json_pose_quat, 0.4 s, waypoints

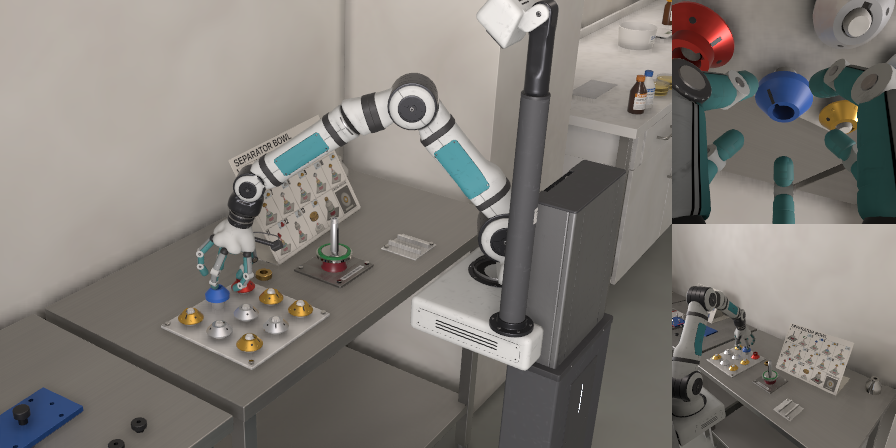R 615 318 965, 26 15 -96, 29 93 22, 70, tips 0 -43 146, 41 -13 147, 26 35 147, -25 34 147, -41 -13 146. Base. Camera -699 1648 2007, 54 -72 -44, -80 -60 1
{"arm": {"position": [0.615, 0.318, 0.965], "rotation": [0.116, 0.161, 0.975, 0.095], "gripper": 0.070, "thumb": [0.000, -0.043, 0.146], "index": [0.041, -0.013, 0.147], "middle": [0.026, 0.035, 0.147], "ring": [-0.025, 0.034, 0.147], "little": [-0.041, -0.013, 0.146]}, "base": [0.000, 0.000, 0.000]}

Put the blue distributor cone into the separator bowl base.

{"arm": {"position": [0.629, 0.326, 0.934], "rotation": [0.005, 0.163, 0.987, 0.005], "index": [0.040, -0.013, 0.147], "ring": [-0.026, 0.035, 0.147], "little": [-0.041, -0.013, 0.147]}}
